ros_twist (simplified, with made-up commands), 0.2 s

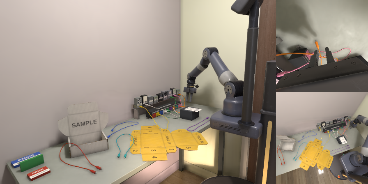R 541 -218 80, 1 18 -98, -100 3 0, 25. Base. Camera -391 1384 549, 69 -69 -20, -71 -70 -4

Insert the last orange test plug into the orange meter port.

twist: {linear: {x: 0.012, y: -0.003, z: -0.063}, angular: {x: -0.11, y: 0.01, z: 0.04}}
gripper: {position: 0.022}
cmd_vel: {linear: {x: 0.000, y: 0.000}, angular: {z: 0.00}}
